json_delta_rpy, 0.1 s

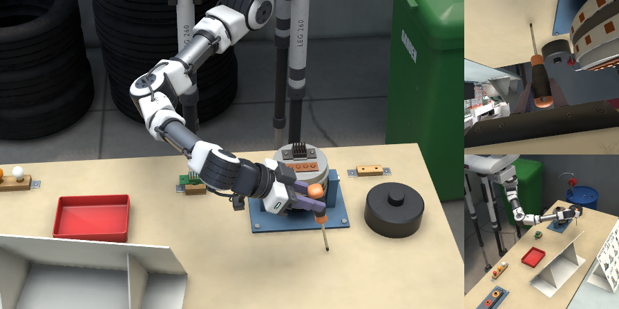R 817 87 167, -8 86 -50, -100 -9 -1, 32. Base. Camera 1876 -158 1261, -74 5 -67, 8 100 0

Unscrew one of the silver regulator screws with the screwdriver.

{"arm": {"position": {"x": 0.0, "y": 0.2, "z": -0.4}, "rotation": {"roll": -4.0, "pitch": -0.5, "yaw": -0.1}, "grip": 0.25}}
